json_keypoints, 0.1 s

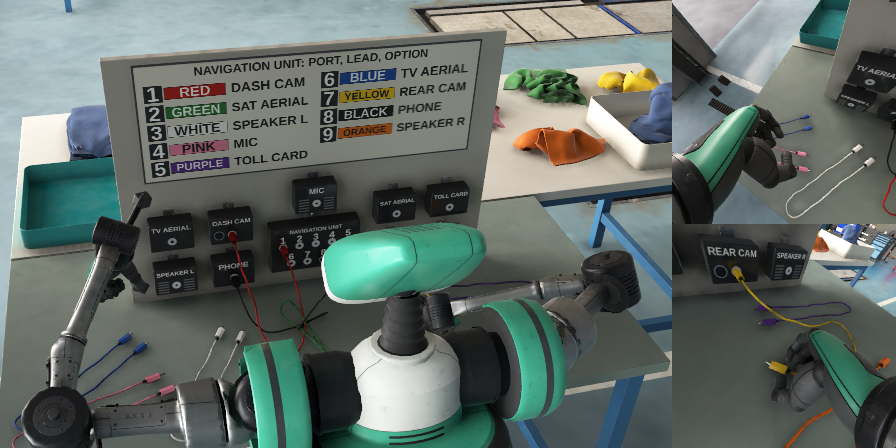R 479 -211 8, 29 24 -93, 65 -76 1, 11, tips 18 28 107, 18 66 108, 7 44 74, -10 40 66, -21 39 59. L 460 397 247, 11 -41 -91, -61 -74 26, 12, tips 17 -28 107, 17 -66 108, 6 -44 75, -10 -40 66, -22 -39 59. Base. Camera -829 367 1272, 79 -23 -57, -25 -97 3
{"right": {"points": [444.3, -239.9, 119.5, 469.0, -199.2, 8.3, 489.5, -223.0, 8.5], "thumb": [17.7, 28.3, 106.6], "index": [17.5, 65.8, 107.7], "middle": [6.5, 43.6, 73.8], "ring": [-9.6, 40.5, 65.9], "little": [-21.5, 39.1, 59.2]}, "left": {"points": [446.6, 445.6, 355.9, 449.7, 385.0, 251.2, 469.3, 408.7, 242.9], "thumb": [17.5, -27.9, 106.6], "index": [17.4, -66.0, 107.5], "middle": [6.3, -43.6, 74.7], "ring": [-10.1, -40.5, 66.2], "little": [-21.6, -38.9, 59.4]}, "base": [0.0, 0.0, 0.000]}

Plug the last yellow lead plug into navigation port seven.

{"right": {"points": [445.3, -238.9, 111.1, 470.2, -198.1, -0.1, 490.7, -221.9, 0.2], "thumb": [17.7, 28.1, 106.7], "index": [17.5, 65.6, 107.6], "middle": [6.5, 44.4, 73.1], "ring": [-9.6, 40.5, 66.0], "little": [-21.2, 39.1, 58.5]}, "left": {"points": [446.1, 445.5, 356.2, 449.3, 384.9, 251.4, 468.8, 408.5, 243.2], "thumb": [17.4, -27.5, 106.5], "index": [16.8, -66.7, 107.3], "middle": [6.2, -43.3, 75.1], "ring": [-10.1, -40.5, 66.0], "little": [-21.3, -39.4, 58.9]}}
